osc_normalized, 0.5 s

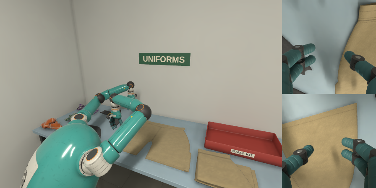R 337 115 138, 0 0 -100, -34 94 0, 48, tips 0 -36 146, 12 30 147, -12 30 147. L 591 362 136, -1 -1 -100, 34 -94 0, 50, tips 0 36 146, 12 -31 147, -12 -31 147. Base. Camera -29 -841 735, 49 81 -32, 85 -53 -3

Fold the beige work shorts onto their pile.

[-0.209, 0.186, -0.254, -0.004, -0.002, 0.193, 0.36, 0.000, 0.009, -0.002, 0.000, -0.003, 0.000, 0.000, -0.003, 0.000, 0.454, -0.318, -0.260, 0.000, -0.004, 0.195, 0.28, 0.000, -0.016, -0.004, 0.000, -0.015, 0.001, 0.000, -0.015, 0.001, 0.000, 0.000, 0.000]
